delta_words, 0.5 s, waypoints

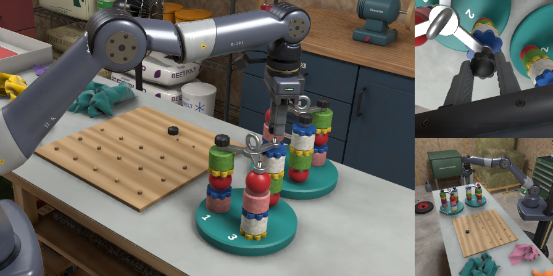R 166 488 1024, 0 100 0, -13 0 99, 29. Base. Camera 719, 2 45 89, 100 -4 0

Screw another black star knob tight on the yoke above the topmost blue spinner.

R left 1 away 1 tipaway 0 close 29 B500500500
